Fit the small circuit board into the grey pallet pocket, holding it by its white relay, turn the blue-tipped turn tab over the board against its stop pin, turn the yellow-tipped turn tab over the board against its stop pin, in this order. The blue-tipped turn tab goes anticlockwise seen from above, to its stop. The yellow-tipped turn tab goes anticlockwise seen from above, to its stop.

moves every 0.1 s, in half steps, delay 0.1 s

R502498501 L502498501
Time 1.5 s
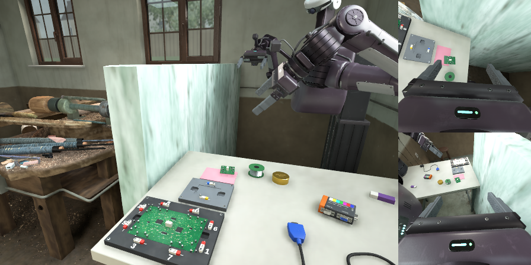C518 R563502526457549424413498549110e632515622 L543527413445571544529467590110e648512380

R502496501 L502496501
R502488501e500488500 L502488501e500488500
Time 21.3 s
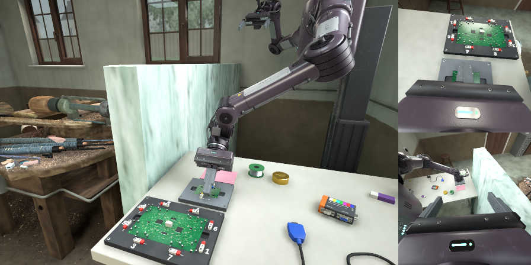C518 R563457526457549425413498549110e632470622 L502583374474564428406500534000e578494384

L508460523502500501540
L511458538502500499540
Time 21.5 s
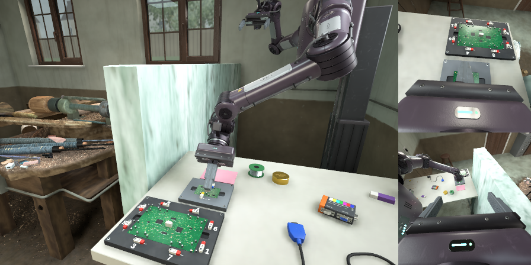C518 R563457526457549425413498549110e632470622 L503579376473565428406500534000e579493383

L515458552501500498540
L516458556501500498540
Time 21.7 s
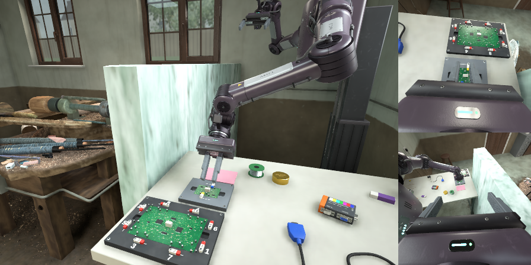C518 R563457526457549425413498549110e632470622 L504575380474565429406500535029e580495383

L512458555502498501540e533580546
L511462544502498501540e542584553
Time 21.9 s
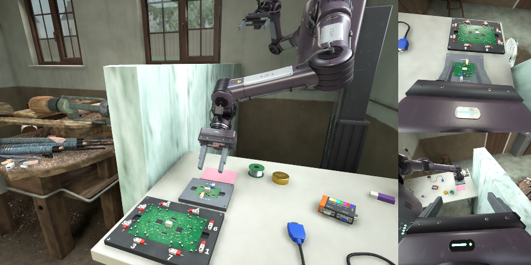C518 R563457526457549424413498549110e632470622 L506570387474566430406500535058e582500386

L513468530501498498540e540570550
L508476517498500499531e524542535
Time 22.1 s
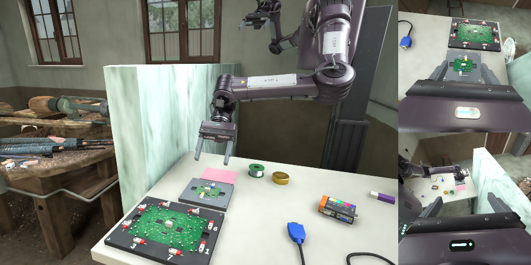C518 R563457526457549424413498549110e633470622 L507565392474567430406500534094e589513394

L506482508500500500500e513524522
Le505510512
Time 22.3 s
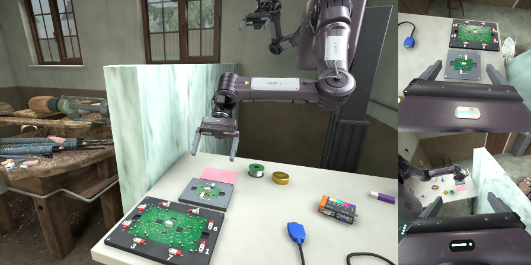C518 R563457526457549424413498549110e633470622 L507564393474567430406500534110e590514395

hold
L502498499
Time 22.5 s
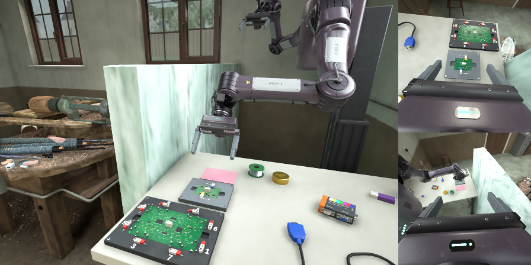C518 R563457526457549424413498549110e632470622 L507563393474567431406500534110e591516397

hold
L504498501
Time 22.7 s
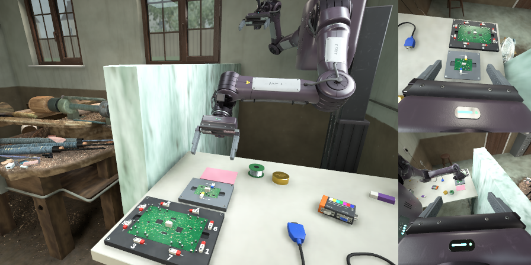C518 R563457526457549424413498549110e632470622 L507563392474567430406500534110e591516397

hold
hold
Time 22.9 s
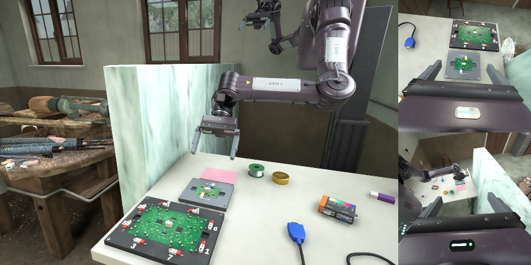C518 R563457526457549424413498549110e632470622 L507563393474567430406500534110e592516397

hold
hold
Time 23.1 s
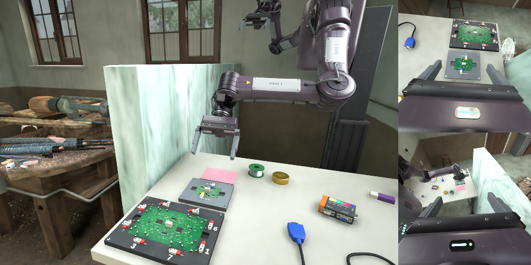C518 R563457526457549424413498549110e633470622 L507563393474567430406500534110e592516397

hold
L502498501
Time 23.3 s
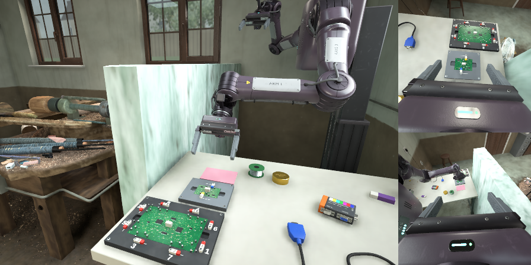C518 R563457526457549425413498549110e633470622 L507563393474567430406500534110e592516397

hold
hold
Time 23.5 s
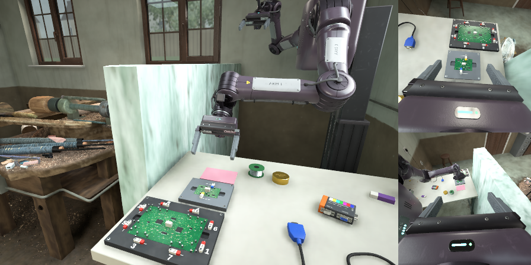C518 R563457526457549425413498549110e633470622 L507563393474567430406500534110e591516397

done
